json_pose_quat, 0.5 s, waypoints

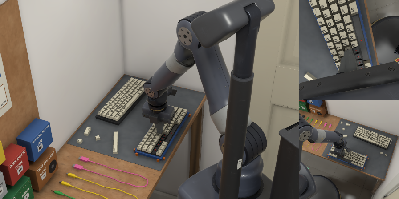R 456 37 43, 7 -12 -99, -84 -54 0, 0. Base. Camera -745 835 1252, 68 -43 -59, -54 -84 -2
{"arm": {"position": [0.456, 0.037, 0.043], "rotation": [0.034, 0.877, -0.476, 0.060], "gripper": 0.000}, "base": [0.000, 0.000, 0.000]}

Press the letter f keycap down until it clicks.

{"arm": {"position": [0.455, 0.037, 0.030], "rotation": [0.033, 0.879, -0.472, 0.060]}}
